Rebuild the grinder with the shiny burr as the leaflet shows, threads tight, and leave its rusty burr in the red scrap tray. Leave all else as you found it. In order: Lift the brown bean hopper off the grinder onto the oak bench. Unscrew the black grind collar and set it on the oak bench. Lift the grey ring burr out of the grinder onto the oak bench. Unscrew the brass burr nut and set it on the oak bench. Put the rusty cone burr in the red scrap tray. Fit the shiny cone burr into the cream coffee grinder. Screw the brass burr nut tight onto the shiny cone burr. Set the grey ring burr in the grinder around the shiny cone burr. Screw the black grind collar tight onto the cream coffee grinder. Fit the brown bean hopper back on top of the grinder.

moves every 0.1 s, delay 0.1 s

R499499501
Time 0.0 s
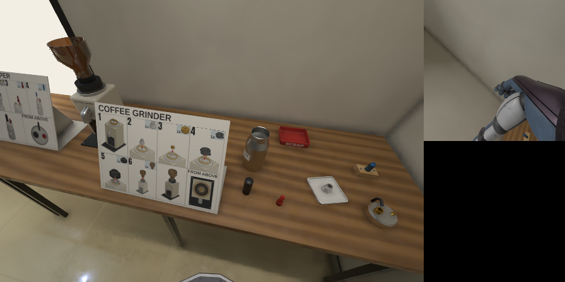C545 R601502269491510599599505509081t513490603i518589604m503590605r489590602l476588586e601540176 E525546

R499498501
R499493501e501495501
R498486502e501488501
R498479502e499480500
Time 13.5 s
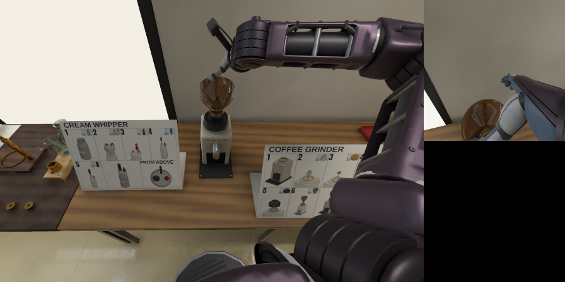C551 R505572366448579533554500584081t513469589i518610590m503611591r489611588l474604571e578534308 E478551

R494525502
R495519501
R496516501
R496514501
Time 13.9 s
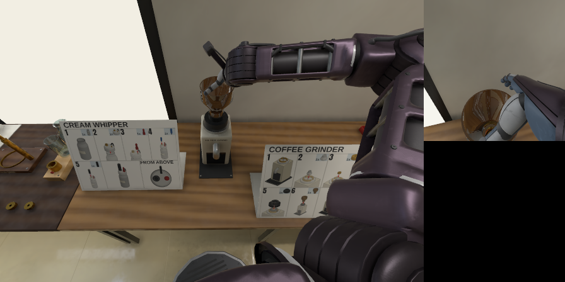C551 R503580367448579533554500584081t513469589i518610590m503611591r489611588l474604571e576536310 E478551

R497512501
R498508500
R498505499
hold
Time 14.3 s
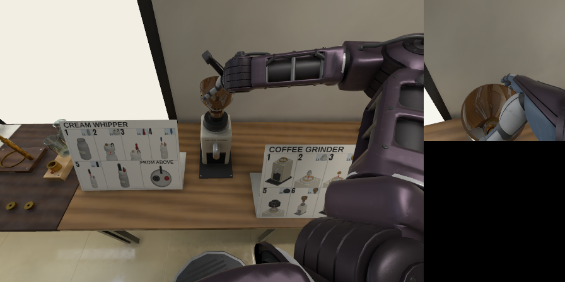C551 R502585367448579533555500584081t513469589i518610590m503611591r489611588l474604571e575539312 E478551

R499500499
Rt499500500
hold
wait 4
R500499499
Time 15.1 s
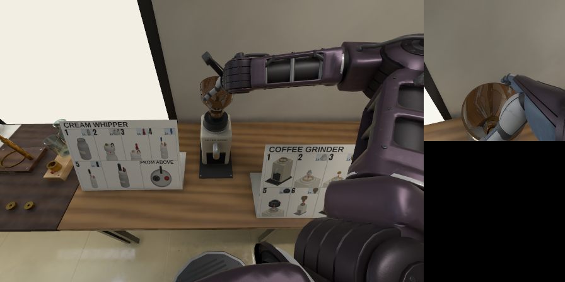C551 R503585367448579533555500584081t513469589i518610590m503611591r489611588l474604571e575539312 E478551

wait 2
R499500499
Rt500503503i500495504m500495504r500495504l502495505
Rt500505504
Rt500500499i500495504m500495504r500496504l501495505
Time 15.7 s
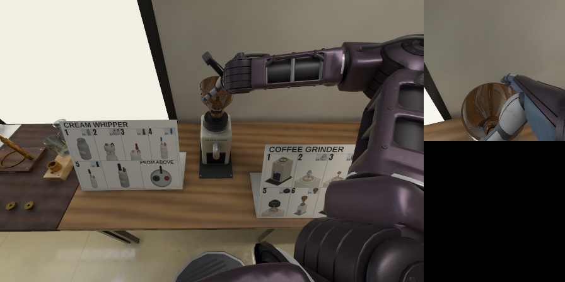C551 R503585367448579533555500584081t513470590i518608592m503608593r489608589l476601575e575539312 E478551

Rt500499499i500495504m500495504r500496504l500495505
Ri500495504m500495504r500496503l500495504
Ri500499500m500495504r500495504l500493505
Ri500501499m500495504r500495504l500493505
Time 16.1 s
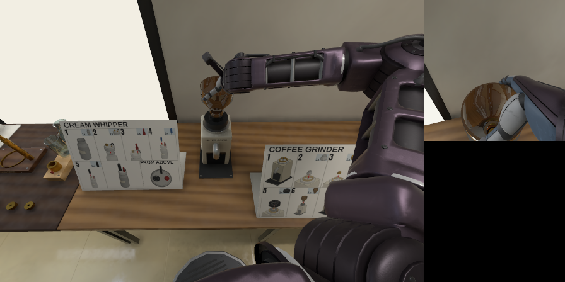C551 R503585367448579534555500584081t513469589i518603596m503602598r489603594l476593582e575539312 E478551

Ri500499500m500499500r500494504l500497502
Rt499505504i499495503m500498500l500504497
Rt499510507i499492505m500497500
Rt499514509i499490505m500495501
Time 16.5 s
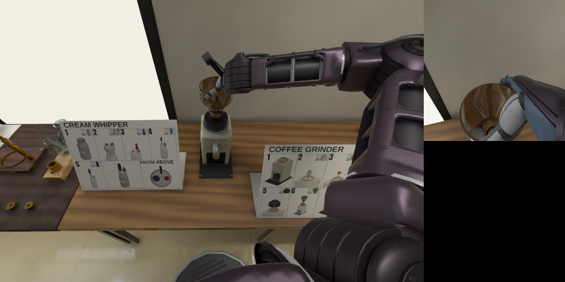C551 R503585367448579534555500584081t514469590i518602596m503601599r489598598l476589585e575539312 E478551

R499498499t499512507r500497501
R499498499t498511506i500490504m500494502l499500500
R499497500t498510505i500490505m500493503r500497501
R499497500t498510505i500489505m500491504l500498501
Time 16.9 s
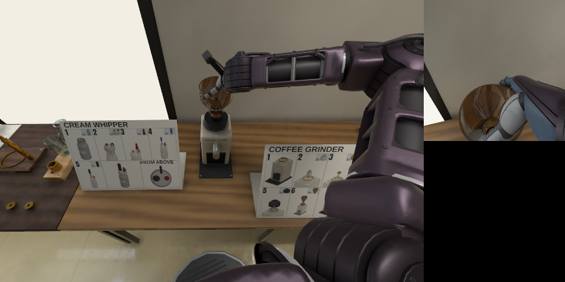C551 R503584367448579533555500584081t514479597i518598598m503598599r489596599l477591584e575539312 E478551

R499497499t500511505i500488505m500491504l500497502
R499496498m500491503
R499496498r500498501
R499496498
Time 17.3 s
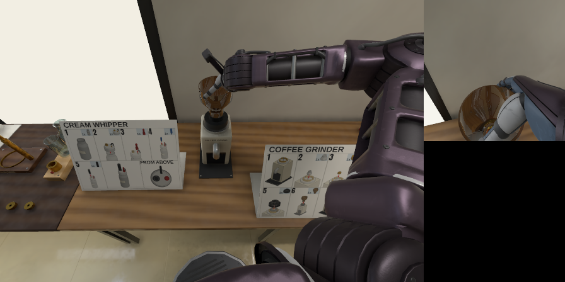C551 R503583367448579534555500584081t513479598i518597600m503597602r489595599l477587586e575538311 E478551

hold
Rt500510503i499488504r501497501
hold
hold
R499496499
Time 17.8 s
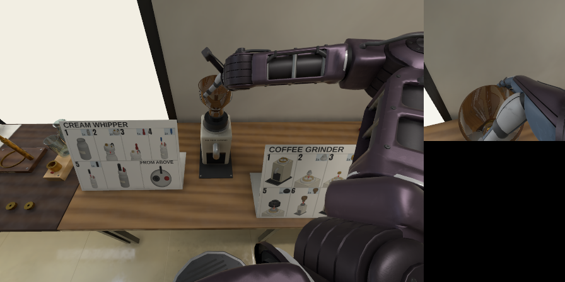C551 R503582367448579534555500584081t514480598i518597599m503597602r490595599l477587586e575538311 E478551

R499491499t499508503i499487505m500491502r500496502
R499484498e501491497
R500479498e501489496
R505479501500501500500t498507503r501495502
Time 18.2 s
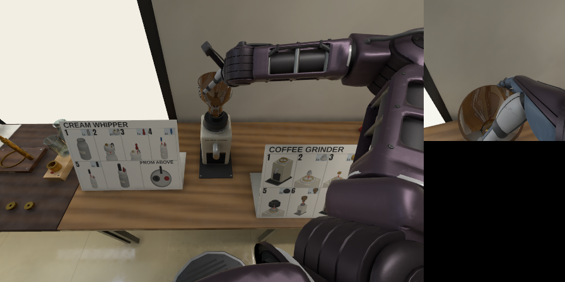C551 R503577367448579534555500584081t515479598i518597600m503597602r489594600l477587586e575535310 E478551

R512485504500504500500
R524497509500508500500
R533510513500511499500
R540520516500514499500
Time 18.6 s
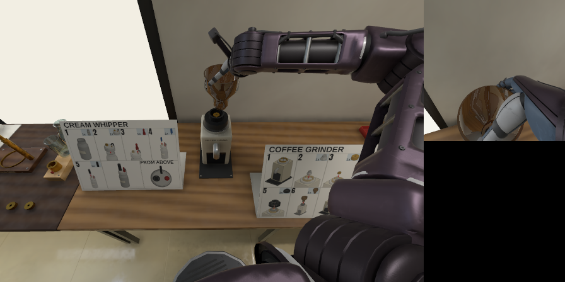C551 R509575370451579537560500580081t514478598i518596600m503596602r489593601l477587586e578535309 E478551

R543524517500515500500e513513493
R545526518501515500500e512512493
R545525518501515500500t497509503r501495502
R545526518500516500500
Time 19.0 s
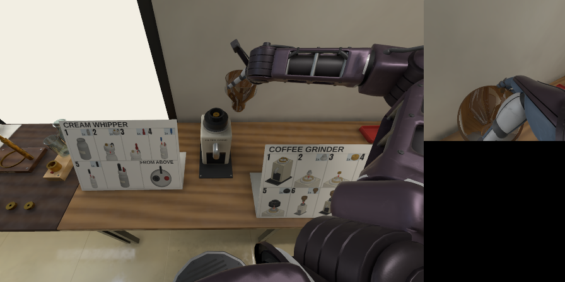C551 R527584378459579546575500566081t514478598i518596600m503596602r489593601l477587586e583540306 E478551

R545526518500516500500
R544527518500516499500r501493502
R543528517500516499500e499508502
R538532515500516500500e496511505
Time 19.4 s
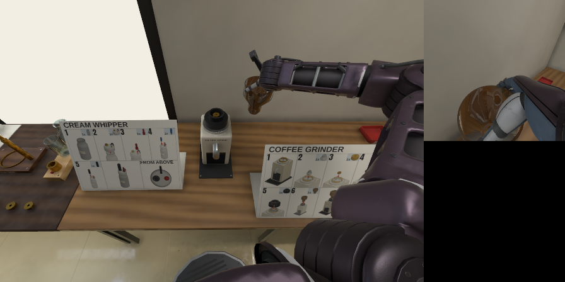C551 R545595386470579554588500548081t514479598i518596600m503596602r489593601l477587586e585546305 E478551

R533536513501515500500e493517508
R526544510500515500500
R521548509500515500500
R518552508500516500500e478528516
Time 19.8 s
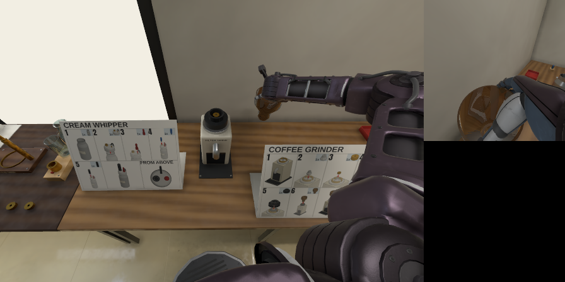C551 R559612391482579559596500529081t514479598i518596600m503596602r489593601l477587586e582551308 E478551

R517552507501516500500
R514550505500514500500
R512547504500511500500e476534509
R507542502500507500500e479533505
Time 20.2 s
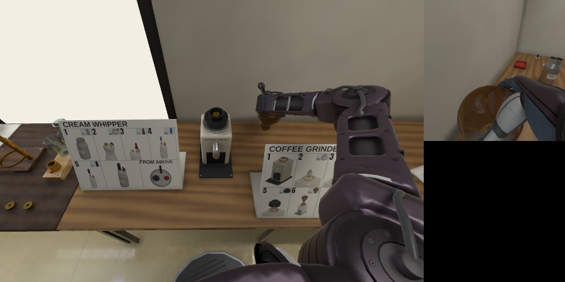C551 R566634395495579561600500508081t514479598i518596600m503596602r489593601l477587586e571566315 E478551

R505536500500504499500e484531500
R502526499
R500517498
R499508498
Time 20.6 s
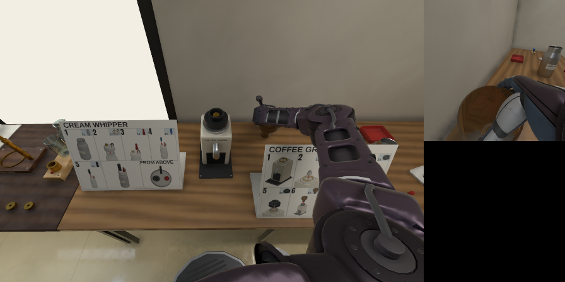C551 R568647395498579561600500504081t514479598i518596600m503596602r489593601l477587586e565576315 E478551

R499503499t496508502i499487504m502493501r501492502
hold
hold
Rm501491502
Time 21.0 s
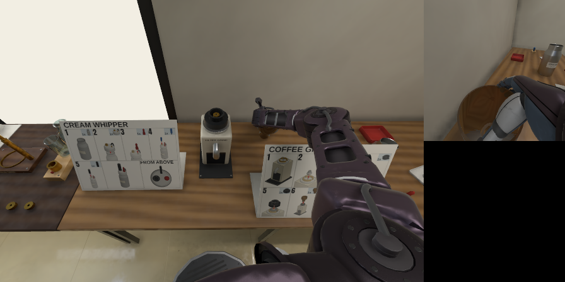C551 R568648395498579561600499504081t515480598i518597600m504597602r489593601l477587586e565576315 E478551

hold
hold
Rt498504502i500493503m500495501r500496501
Rt499500500i500500501m500500499r500500501
Rt500498499i500502499m500502499r500502499l500502499
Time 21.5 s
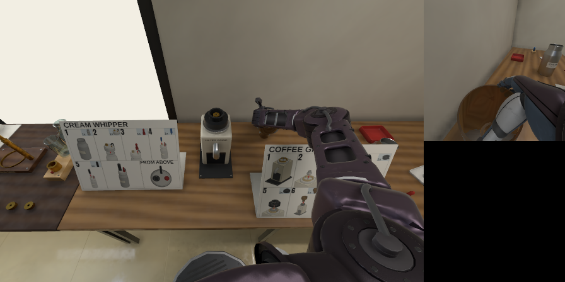C551 R568648395498579561600499504081t516479598i518598600m504597602r490593601l477587586e565576315 E478551

Rt499497497i500503497m500504497r500504497l500504497
Rt499493494i499508492m500510492r500515489l499514488
Rt495489488i499512488m500513489r500517486l498516485
Rt497492492i500509492m500509492r500512490
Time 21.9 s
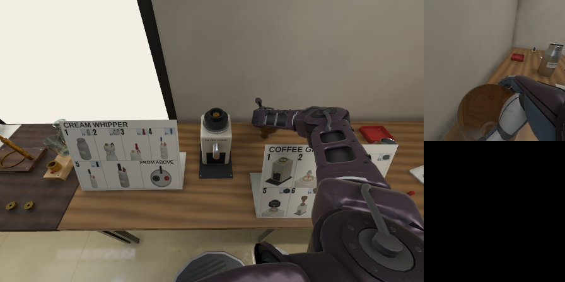C551 R568648395498579561600499504081t515471592i517607592m504607594r489607592l476597578e565576315 E478551

Rt498497496i500504497r500504496
Rt500499500i500500501m499501500l498505494
Rl499503496
hold
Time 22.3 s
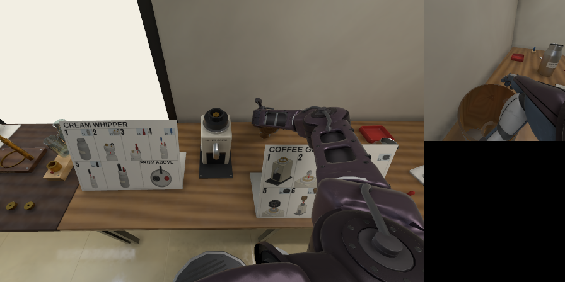C551 R568648395498579561600499504081t513468589i518611589m503611591r489611588l475604572e565576315 E478551

R500498499m500499500l500501498
R500497498
R500494498
R499488497
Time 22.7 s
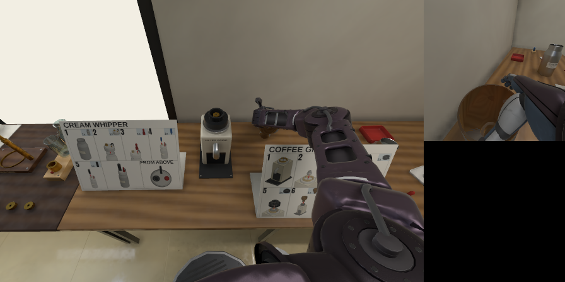C551 R568647395498579561600499504081t513468589i518610590m503610591r489611588l475603572e566576315 E478551

R500481495
R499476494
R500472493
R498469493
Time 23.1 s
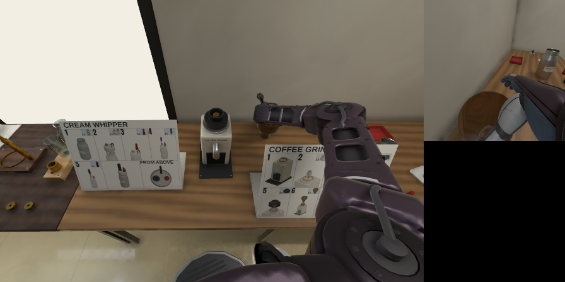C551 R568638393498579561600499504081t513468589i518610590m503610591r489611588l475604572e571571314 E478551

R496467493499498500500
R492466492497495498500
R486464492495492497500
R480463491493489496500
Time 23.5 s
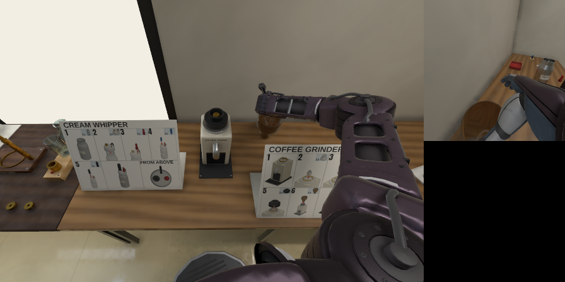C551 R566627391497581559600498508081t513468589i518610590m503610591r489611588l475604571e576566312 E478551

R476462491491486495500
R471464490490485494500e503479500
R468469489490485494500e497474504
R463475487490484494500
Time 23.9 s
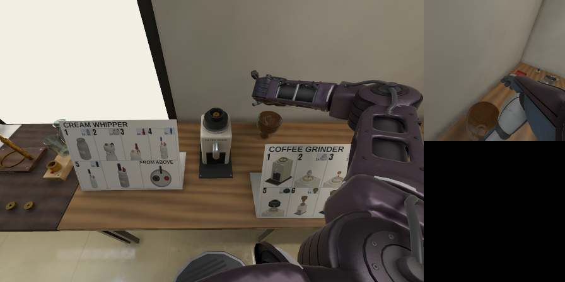C551 R554611386492588546595493530081t513468589i518610590m503610591r489611588l475604571e578555311 E478551

R460480486490484494500e485468508
R457484485489484494500e480467510
R457485485489485494500e477469510
R456486484489485494500e476474509
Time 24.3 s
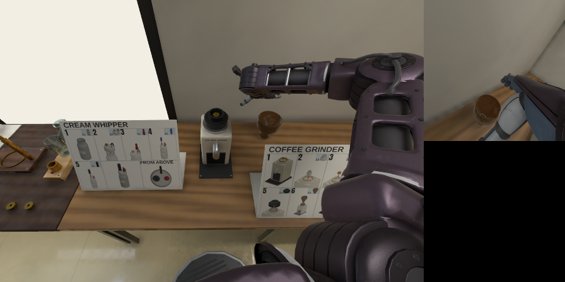C551 R538605380491595531586491551081t513468589i518610590m503610591r489611588l474604571e572543315 E478551

R456486484490484494500e475476508
R456487485490484495500e474478507
R456487485489484495500e469474506
R456488484489485494500e464471504
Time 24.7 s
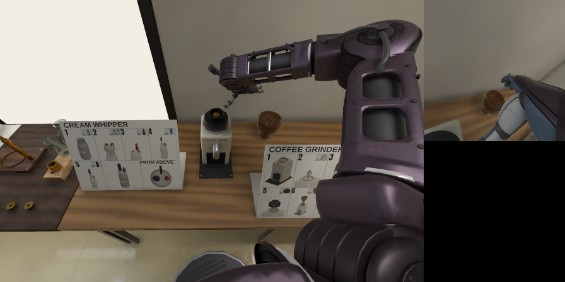C551 R521600374494599515572494569081t513468589i518610590m503610591r489611588l474605571e560534318 E478551

R457488484490485494500e465476503
R462492486492487495500e471486503
R470498489493490497500
R480504492495493498500
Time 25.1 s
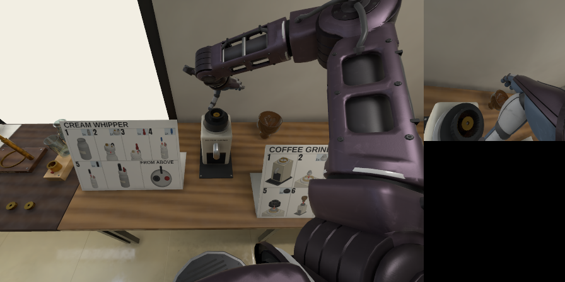C551 R507597369499600504559498581081t513468589i518610590m503610591r489611588l474605570e551527319 E478551

R489507496497496499500
R496506498
hold
hold
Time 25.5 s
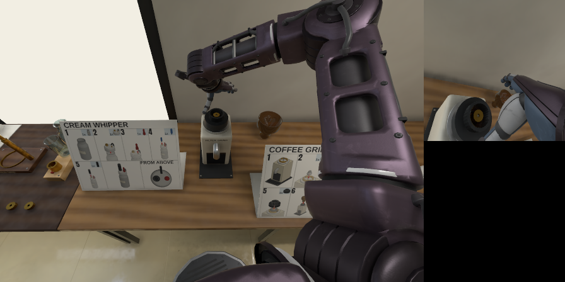C551 R503600368500600500555500584081t513468589i518610590m503610591r489611588l474605570e546528320 E478551

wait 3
Rt500502502i501497503m500499501r500499501
Rt500508507i501491508m501494505r500483507l500496505
Rt501514511i502487511m502487510r500443503l503465518
Rt501517511i502482511m502483512r501430481l506436505
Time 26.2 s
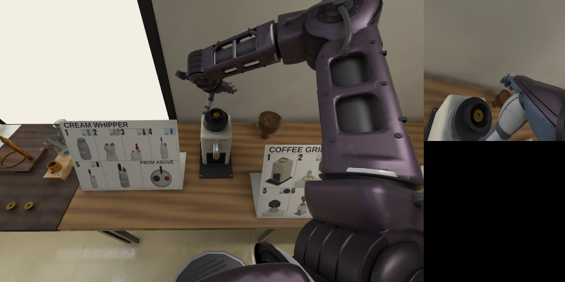C551 R503600368500600500555500583081t513473593i518605595m504607594r489600593l475602574e546528320 E478551

Rt501514508m501485510r502446460l507436475
Rt499508504i500492504m500491505r502477465l505465464
Rm500496502r501495483l502491474
hold
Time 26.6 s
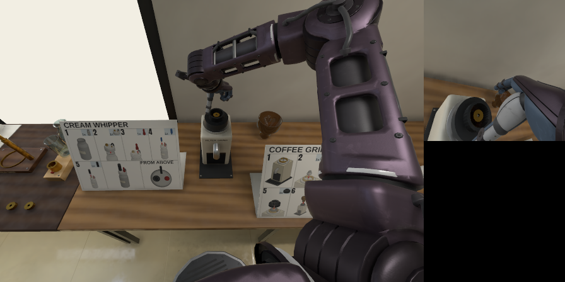C551 R503600368500600500555500583081t514488603i520590604m505591605r491535560l482533560e546528320 E478551

R499500498t499505501i500493501m500494500r500500499l501500496
R499503498i500495501m500495500r500500499
R500507498i500496501m500495500
R500514499t500506501i500498500m500499500
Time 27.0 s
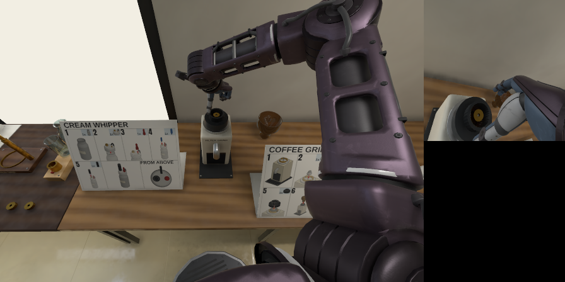C551 R503600368500600500555500583080t512492604i520584605m505586605r491534556l482533550e546529320 E478551

R501520499t500501500i500499500m500499500
R500521499
R500518498
R499512498
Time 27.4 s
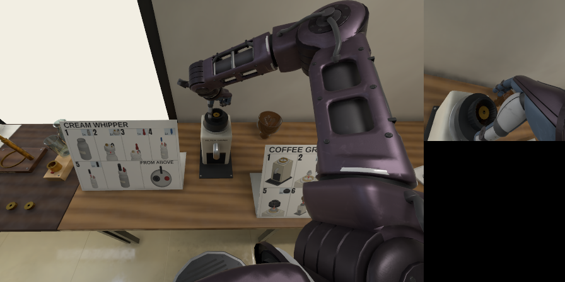C551 R504608368500600500555500583076t512495604i520583605m505584605r491534556l482533550e545534322 E478551

R499507498
hold
hold
hold
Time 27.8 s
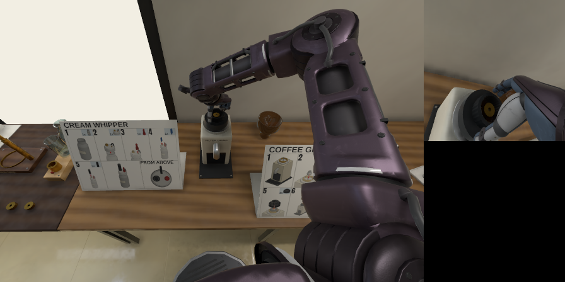C551 R504611368500600500555500583076t512495604i520583605m505584605r491534556l482533550e545535322 E478551

Rt500506500i500495500m500495500
hold
R500499499t500506500i500495500m500495500
Rt500506500i500495500m500495500
Rt500506500i500495500m500495500
